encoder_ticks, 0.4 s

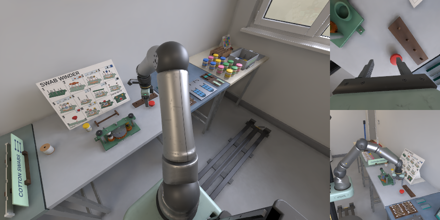R joints 35 37 18 93 -13 52 -65, 554 -213 81, 0 0 -100, 79 -61 0, 65. Torso joints 444. Base. Camera -6 99 675, 53 -43 -73, -64 -77 0
2450,2467,2252,3110,1896,2639,1308,65,444,0,0,2048

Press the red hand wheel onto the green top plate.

2533,2541,2344,3038,1801,2665,954,65,444,0,0,2048
